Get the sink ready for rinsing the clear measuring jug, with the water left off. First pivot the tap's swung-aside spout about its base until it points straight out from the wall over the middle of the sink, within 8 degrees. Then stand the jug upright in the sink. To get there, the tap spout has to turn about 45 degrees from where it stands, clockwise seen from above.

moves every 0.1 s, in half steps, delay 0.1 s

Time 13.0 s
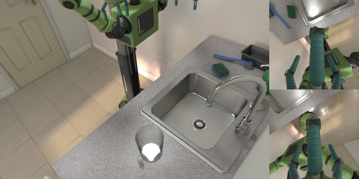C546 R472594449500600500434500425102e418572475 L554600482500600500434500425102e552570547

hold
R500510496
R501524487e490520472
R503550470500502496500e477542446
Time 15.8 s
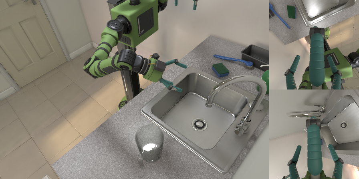C546 R533631383586550492454572449102e439639427 L554600482500600500434500425102e552570547

R641484448
R631502458499502502485
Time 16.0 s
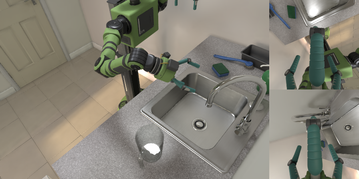C546 R547627378587550492454572449102e459635424 L554600482500600500434500425102e552570547

R612520471
R589530480500502500461
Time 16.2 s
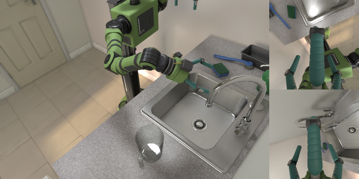C546 R557627375586550492454572449099e469631426 L554600482500600500434500425102e552570547

R562532486
R540528490
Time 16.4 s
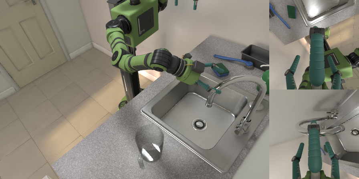C546 R564629373586550492453572449062e475630427 L554600482500600500434500425102e552570547

hold
hold
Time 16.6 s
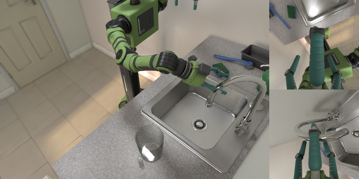C546 R567631373586550492453572449063e478630428 L554600482500600500434500425102e552570547

hold
R500502500500500500467
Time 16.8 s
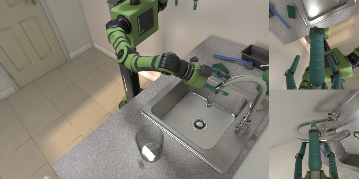C546 R568631372586550491453572449063e478630428 L554600482500600500434500425102e552570547

hold
R500500500
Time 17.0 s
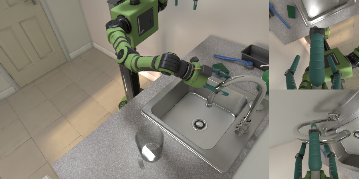C546 R568631372586550491453572449057e478630428 L554600482500600500434500425102e552570547

hold
hold
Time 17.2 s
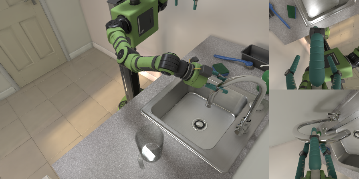C546 R568631372586550492453572449034e478630428 L554600482500600500434500425102e552570547

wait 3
R501500510500510500500
R503500520500518500500
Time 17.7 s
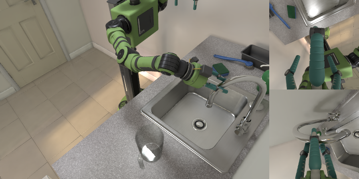C546 R568631372586550492453572449034e478630428 L554600482500600500434500425102e552570547

R506500540500532500500
R509500553500542500500
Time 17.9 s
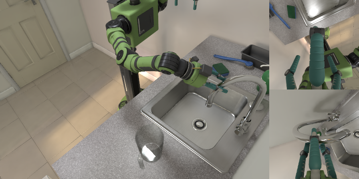C546 R568631374586550488451572451034e474633426 L554600482500600500434500425102e552570547

R514500565502550501500
R520500571503552499500
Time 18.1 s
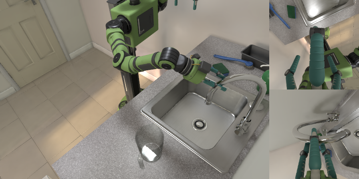C546 R568631378584550478445571456034e469636426 L554600482500600500434500425102e552570547

R527500572501554498500
R532502570502554496500
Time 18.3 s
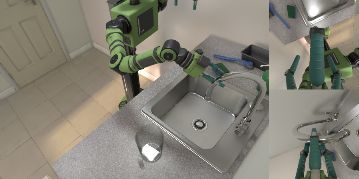C546 R569631383580551467440571464034e468636425 L554600482500600500434500425102e552570547

R537502566501554498500
R540502563501552498500
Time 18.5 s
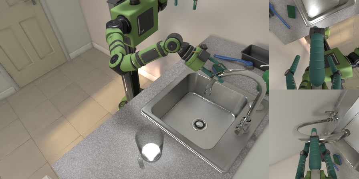C546 R571631388574550456435571473034e470636426 L554600482500600500434500425102e552570547

R542502555501550498500
R542502548499546497500
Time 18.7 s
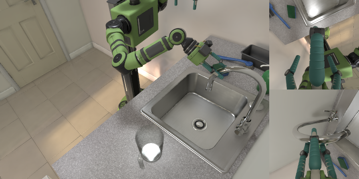C546 R573631392569550448433571480034e473636426 L554600482500600500434500425102e552570546

R534502537499538497500
R527500526499528497500
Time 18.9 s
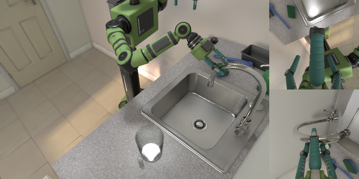C546 R577631397561550438431572490034e482634429 L554600482500600500434500425102e552570547

R517500514
R509502505500508500500
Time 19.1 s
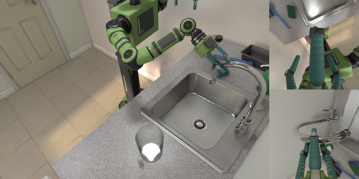C546 R579631399556550434431572495034e485634430 L554600482500600500434500425102e552570547

hold
R503502499
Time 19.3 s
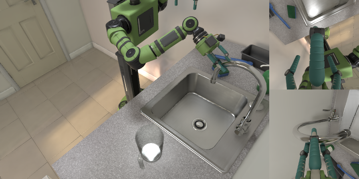C546 R580631400555550433431572497034e486634431 L554600482500600500434500425102e552570547

hold
hold
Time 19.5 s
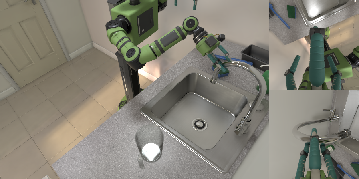C546 R580631400555550433431572497034e486634431 L554600482500600500434500425102e552570547

R503502499500502500513
hold
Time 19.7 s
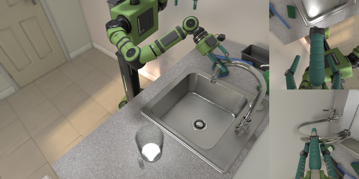C546 R580631400555550432431572497039e486634431 L554600482500600500434500425102e552570547

hold
hold
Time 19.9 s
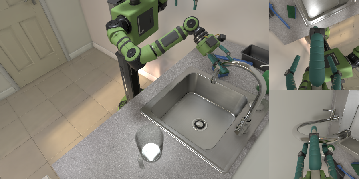C546 R580632400554550432431572497047e487634431 L554600482500600500434500425102e552570547

R494494506501500498520
R486486517
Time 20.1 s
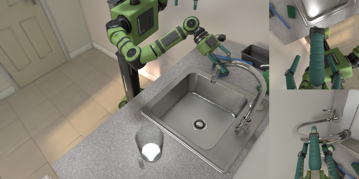C546 R580632400554550432431572497057e487634431 L554600482500600500434500425102e552570547

R469476531
R450464545
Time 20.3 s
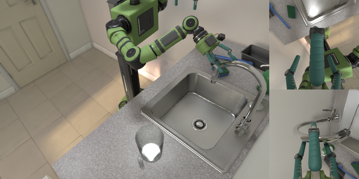C546 R579630401555550432431572497067e486633430 L554600482500600500434500425102e552570547

R426462543502500501500
R403470531504502505500
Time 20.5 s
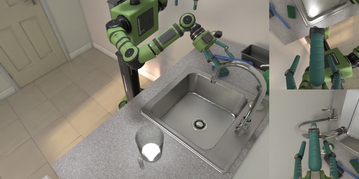C546 R574627405555549433431573497067e483632429 L554600482500600500434500425102e552570547

R383488504510506508500
R370506474518512512500e420506476
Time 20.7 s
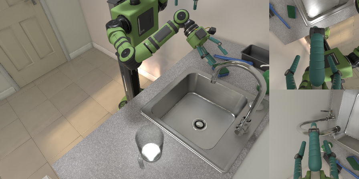C546 R567625407554551433430572499067e478632428 L554600482500600500434500425102e552570547

R365524451525518516500e416506483
R367536435532522520500
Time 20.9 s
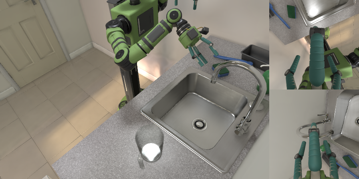C546 R557626404550556434428569505067e472632426 L554600482500600500434500425102e552570547

R370544426538526523500
R375544424539528524500
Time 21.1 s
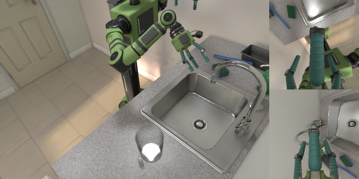C546 R547629399542564436425565515067e466632425 L554600482500600500434500425102e552570547

R378546423542528523500
R381544423542528523500e446482498
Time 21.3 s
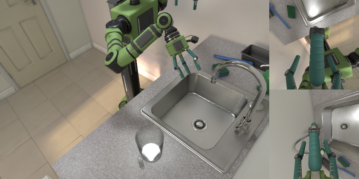C546 R540632395536571440423559525067e464632425 L554600482500600500434500425102e552570547

R379546422542528523500e448478499
R379546422541528525500e456472501
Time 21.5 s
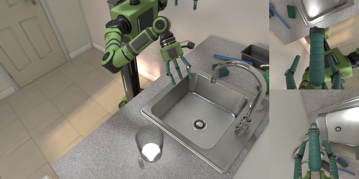C546 R531635389527579446422552536067e460631424 L554600482500600500434500425102e552570547

R378546423539528524500e465474501
R380546424539528524500e476474503
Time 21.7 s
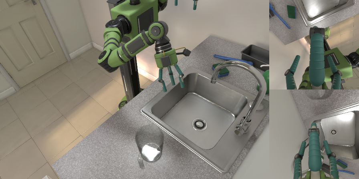C546 R520640382516588455422540549067e455628424 L554600482500600500434500425102e552570547

R381546425539526524500e490472501
R380550424539526524500e498474504
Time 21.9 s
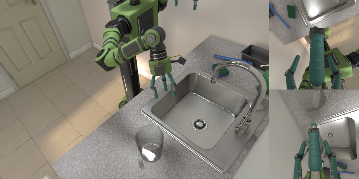C546 R511643376508593463424529558067e453626425 L554600482500600500434500425102e551570546

R384558425534524521500
R388568426529520518500
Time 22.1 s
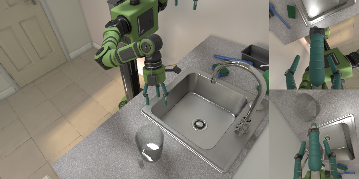C546 R502647370500596473427519565067e454624425 L554600482500600500434500425102e552570547

R401576436520516513500
R421580449513510509500
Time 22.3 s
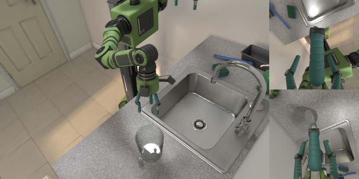C546 R494652365495598480429511570067e454624425 L554600482500600500434500425102e552570547

R444576465
R468564480504504502500
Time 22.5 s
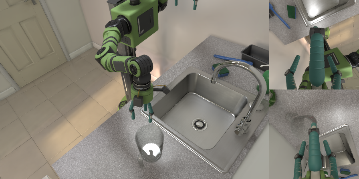C546 R489659362493598482430508571067e453626425 L554600482500600500434500425102e552570547

R483544489
hold
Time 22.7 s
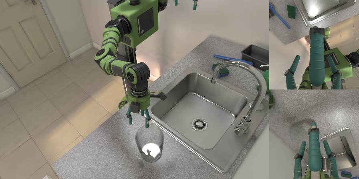C546 R487663361493598483431507572067e452628425 L554600482500600500434500425102e552570547

R499510497
hold
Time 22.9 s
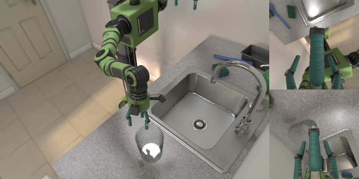C546 R487664360493598483431507572067e452628425 L554600482500600500434500425102e552570547

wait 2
R499512497
R497526496
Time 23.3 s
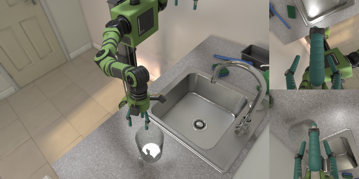C546 R487664360493598483431508572067e452629425 L554600482500600500434500425102e552570546

R498546492
R495562488500500500488
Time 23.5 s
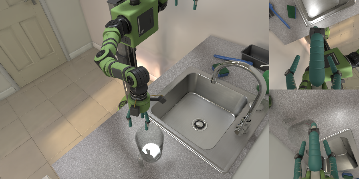C546 R487665360493598483431507572067e452629425 L554600482500600500434500425102e552570546

R495568488
R495564488500500500471
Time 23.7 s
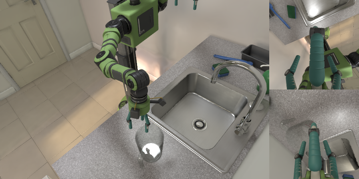C546 R487669359493598483431507572063e452631424 L554600482500600500434500425102e552570546

R496552491
R497538494
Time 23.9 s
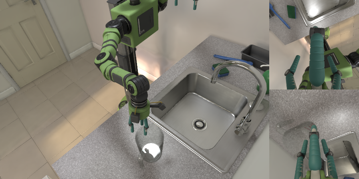C546 R486675358493598483431507572035e451633424 L554600482500600500434500425102e552570546

hold
R498512499
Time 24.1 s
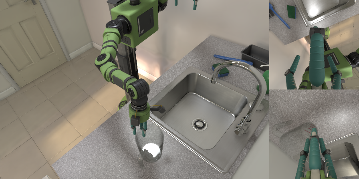C546 R486678358493598483431507572034e451634424 L554600482500600500434500425102e552570546

hold
R500502500500500500466
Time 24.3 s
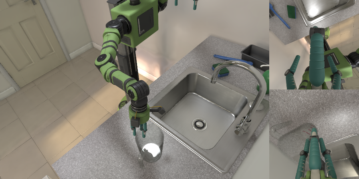C546 R486679358493598483431507572034e451635425 L554600482500600500434500425102e552570546

hold
hold
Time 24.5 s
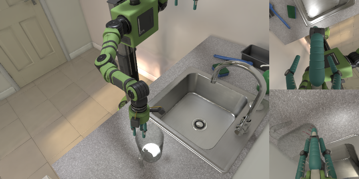C546 R485679358493598483431507572030e451635425 L554600482500600500434500425102e552570546

hold
hold
